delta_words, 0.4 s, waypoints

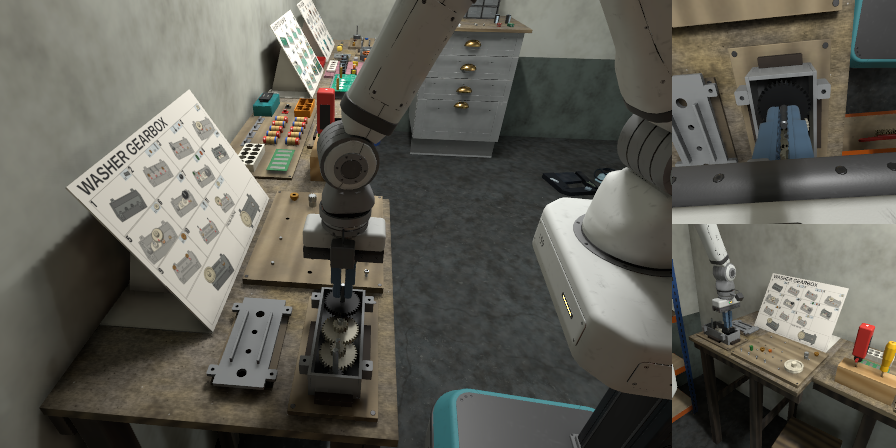R 15 442 466, 0 100 0, 100 0 -9, 7. Base. Camera 517, 1 57 82, 100 -1 0

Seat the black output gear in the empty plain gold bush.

R left 1 down 10 tipaway 0 close 6 B500500500
